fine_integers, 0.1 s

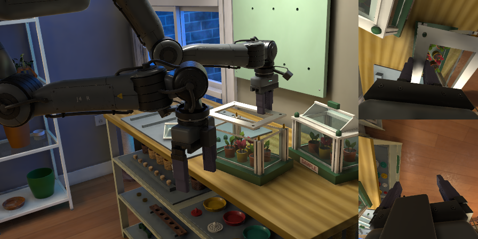R 463 22 254, 0 0 -100, 0 -100 0, 94. L 335 639 204, 0 0 -100, -26 -96 0, 29. Base. Camera 910 -600 643, -58 75 -32, 80 59 -7
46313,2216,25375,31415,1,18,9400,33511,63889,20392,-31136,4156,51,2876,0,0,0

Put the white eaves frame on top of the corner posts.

46279,2224,25378,31416,1,0,9400,34758,63765,18620,-31215,3451,54,0,-12,4,0
